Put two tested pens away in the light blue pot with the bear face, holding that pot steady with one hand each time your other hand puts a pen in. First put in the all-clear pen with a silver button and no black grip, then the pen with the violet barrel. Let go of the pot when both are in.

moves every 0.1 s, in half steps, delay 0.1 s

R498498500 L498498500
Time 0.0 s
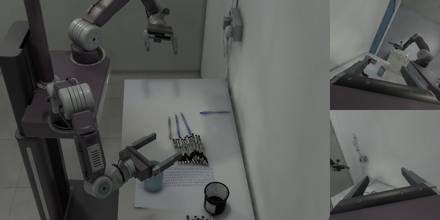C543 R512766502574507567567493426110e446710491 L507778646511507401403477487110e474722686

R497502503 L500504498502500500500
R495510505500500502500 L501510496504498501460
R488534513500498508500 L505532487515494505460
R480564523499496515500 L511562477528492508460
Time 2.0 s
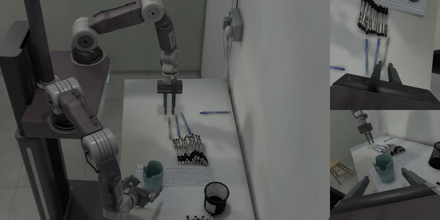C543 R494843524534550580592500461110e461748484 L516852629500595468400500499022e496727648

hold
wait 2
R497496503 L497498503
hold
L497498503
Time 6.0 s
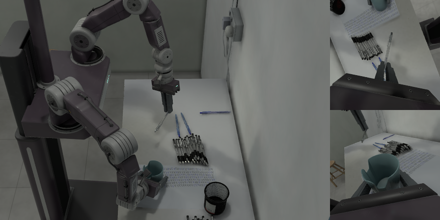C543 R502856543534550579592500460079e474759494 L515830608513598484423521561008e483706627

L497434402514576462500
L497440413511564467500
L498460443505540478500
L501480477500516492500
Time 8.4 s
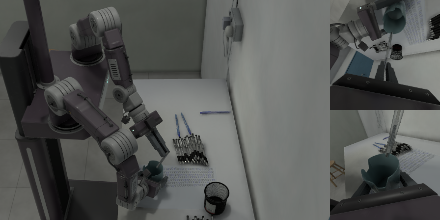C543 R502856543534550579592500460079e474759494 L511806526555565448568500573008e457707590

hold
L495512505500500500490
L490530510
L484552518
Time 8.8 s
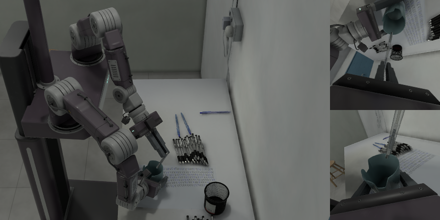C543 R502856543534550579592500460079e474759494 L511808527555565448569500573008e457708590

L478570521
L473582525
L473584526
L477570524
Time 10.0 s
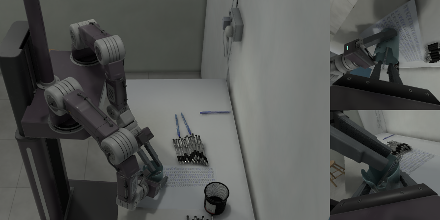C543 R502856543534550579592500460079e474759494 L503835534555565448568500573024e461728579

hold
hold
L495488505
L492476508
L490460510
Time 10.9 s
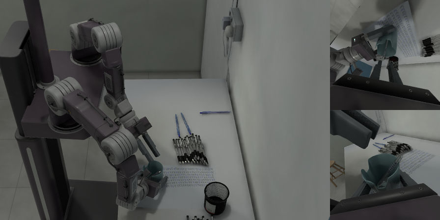C543 R502856543534550580592500460079e474759494 L501824539555565448568500573024e459718583

L537490574509484512500
L552498595510478516500
L562502611510472518500
L568504620510468518500
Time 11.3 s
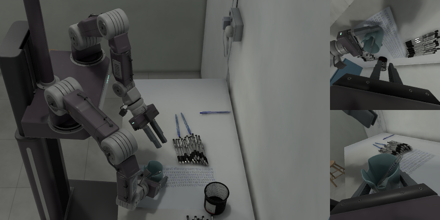C543 R502856543534550579592500460079e474759494 L510822555554573459558502581024e464710592

L569504624509468521500
L569502626506466519500
L569502626506466517500
L569504624506468517500
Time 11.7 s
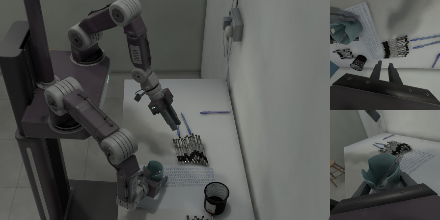C543 R502856543534550579592500460079e474759494 L525823582550583476537505593024e474706607

L569510624506468517500
L569524624504470518500
L566538623504472518500
L566546623505474515500
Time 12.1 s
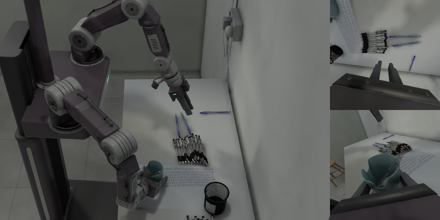C543 R502856543534550579592500460079e474759494 L540827607542590488515506599024e482707622

L566550621505476513500
L560554616503480514500
L555556609503484514500
L544554589505490511500
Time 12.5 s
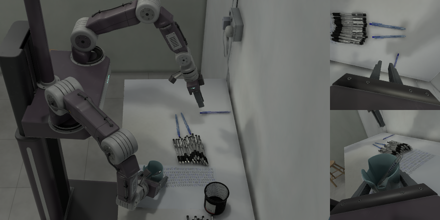C543 R502856543534550579592500460079e474759494 L553838631533594497499504600024e493719634

L530554563506494507500
L518550537505496505500
L508544517503498503500
L501528506502500502500
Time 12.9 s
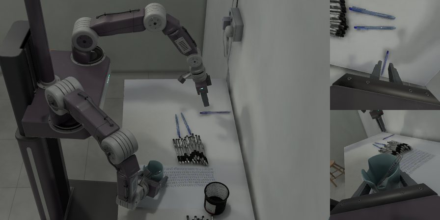C543 R502856543534550579592500460079e474759494 L559849643526596501494501600024e499734641

L500514502
L500506500
hold
hold
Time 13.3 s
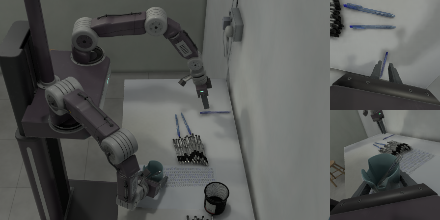C543 R502856543534550579592500460079e474759494 L559852643526597501494500600024e500738641

hold
L498504500
L498512500
L500522500
L500530500
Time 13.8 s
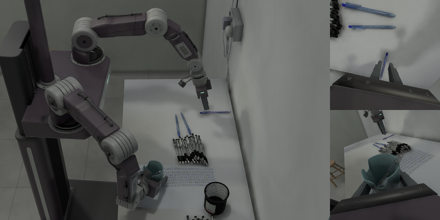C543 R502856543534550579592500460079e474759494 L559854643526597501494500600024e500739641

L498536500
L498534500
L498526502
L498516502
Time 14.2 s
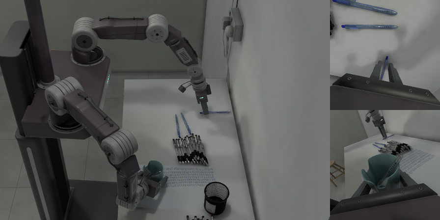C543 R502856543534550579592500460079e474759494 L560862643526597501494500600024e501746641

hold
L498500500
L498498500500500500476
hold
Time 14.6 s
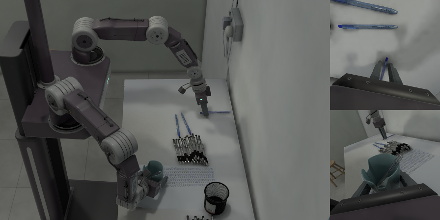C543 R502856543534550579592500460079e474759494 L559863643526597501494500600024e501748641

hold
hold
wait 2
L498488500
L498474500
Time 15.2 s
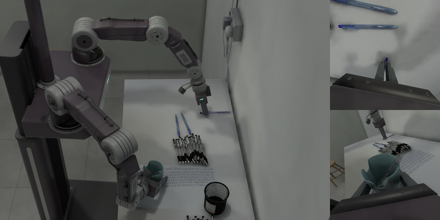C543 R502856543534550579592500460079e474759494 L559863643526597501494500600008e501748641

L498458500
L498446498
L494432493498496500500
L488424482494494501500
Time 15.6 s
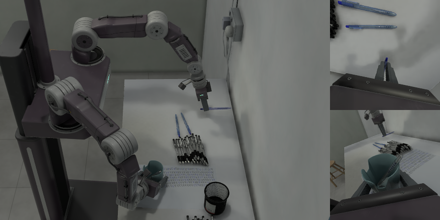C543 R502856543534550579592500460079e474759494 L560855642526596501494500600008e500741641

L478426464491490506500
L465432444486484511500
L454432420481478515500
L444432404476476520500
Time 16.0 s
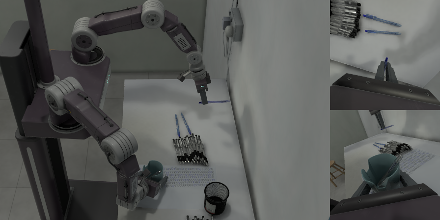C543 R502856543534550579592500460079e474759494 L555840635523597498486506599008e496726638

L437432391471474525500
L434432386469472525500
L433430382467472528500
L431430382466472530500
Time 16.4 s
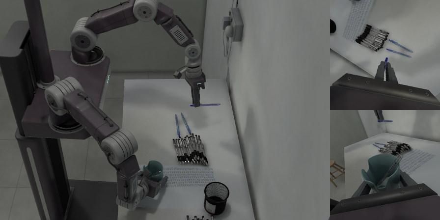C543 R502856543534550579592500460079e474759494 L543825613510598483465520592008e490715631

L431432382464474533500
L432438380465478534500
L430454380466480540500
L431468382467480544500
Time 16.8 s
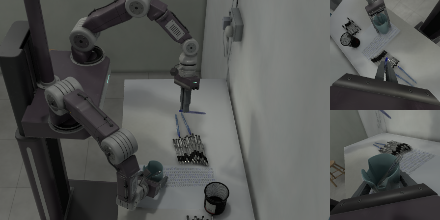C543 R502856543534550579592500460079e474759494 L529811588494592461443529577008e484708626

L431482382468482548500
L431488384468484550500
L432490386470488550500
R498498502 L432490388472490549500
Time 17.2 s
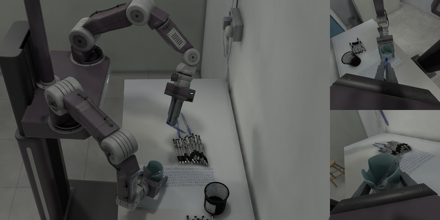C543 R502856543534550579592500460079e474759494 L514807563472575440425522562008e487714619

L439490399475492546500
L446490414478494540500
L459492435482498531500
L472494455486498521500
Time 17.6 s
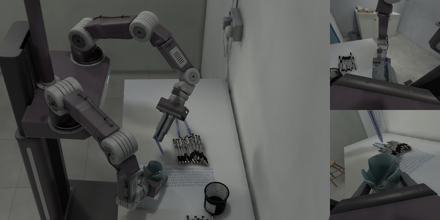C543 R502856543534550579592500460079e474759494 L502805541455552428417505556008e490726610

L482496475490498512500
L490498490495500505500
L495500497
hold
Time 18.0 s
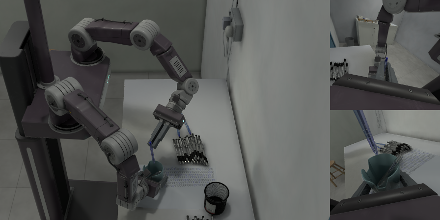C543 R502856543534550579592500460079e474759494 L498804534450542424417500555008e491731607

hold
hold
L499512506
L500528508
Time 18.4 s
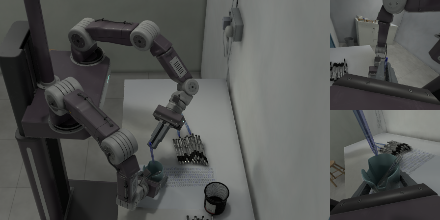C543 R502856543534550579592500460079e474759494 L498805534450542424417500555008e491732607

L503552512
L505572513
L505584515
L508584517
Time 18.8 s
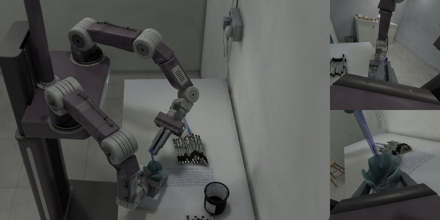C543 R502856543534550579592500460079e474759494 L499817536449542424417500556008e493741607

L505570513
L504552509
L502532508
L501518506502498500516
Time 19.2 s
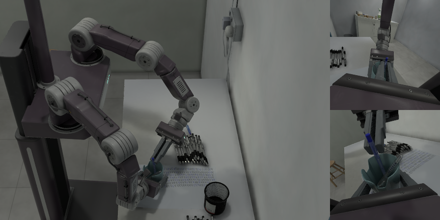C543 R502856543534550579592500460079e474759494 L500832538450542424417500555008e495756608

L498508502
L498504502
hold
hold
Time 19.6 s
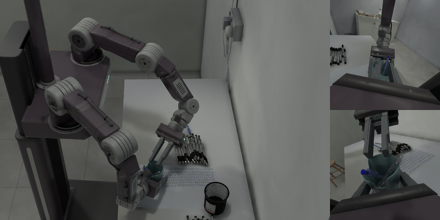C543 R502856543534550579592500460079e474759494 L500834539450542424416500555024e495758609

hold
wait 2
R498498502500500500531 L501490504
L502478510
L509462521502496502500
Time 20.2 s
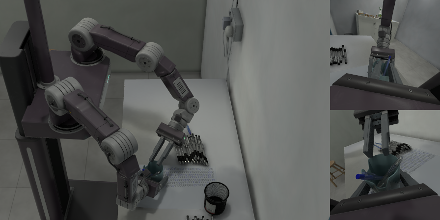C543 R502856543534550580592500460099e474759494 L501832539450542424416500555024e495757609

R498498500 L513452532505490503500
R495492495 L521444551513480501500
R491486486 L525444566518474500500
R485472469 L524454571522472499500
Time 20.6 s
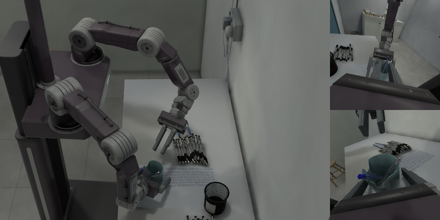C543 R502855542534550580592500460110e474758493 L505822547459547422411496545024e496743613

R477460454 L521470569524474497500
R476454446 L520478569523476493500
R473452444 L520482569523478491500
R474452446 L521484565522480489500
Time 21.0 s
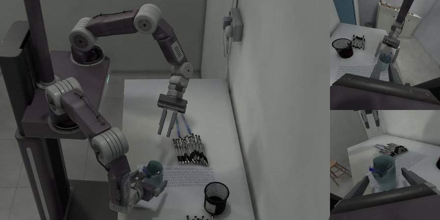C543 R497847532535550579592500460110e468752488 L510816562476561424404493525024e493723622

R477456450 L517484560520482489500
R484466463 L512488544514488491500
R489480478 L508494525509494494500
R494490491 L505498511
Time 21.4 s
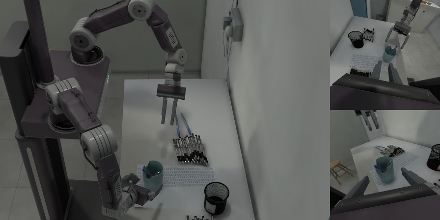C543 R493839522535550579592500460110e461744484 L513813573489571430401498514024e487712627

hold
L498498502
hold
L497498503500498500500
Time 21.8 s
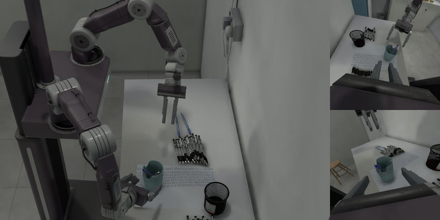C543 R493839521534550579592500460110e460744483 L514813573489572431401498513024e487711627

hold
hold
hold
hold
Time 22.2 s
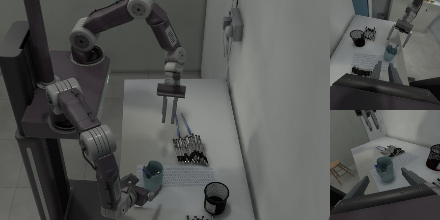C543 R493839521534550580592500460110e460744483 L513813573490572431401498512024e487711627

hold
L498498500
hold
hold
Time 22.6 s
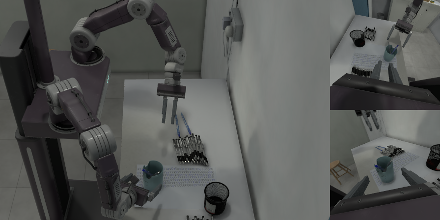C543 R493839521534550580592500460110e460744483 L513813573490572431401498512024e487711627

hold
hold
hold
hold
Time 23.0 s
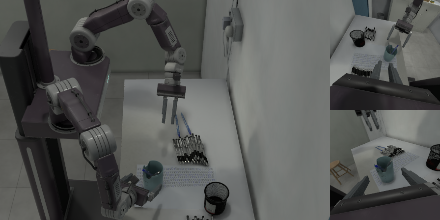C543 R493839521534550580592500460110e460744483 L513813573490572431401498512024e487711627

done
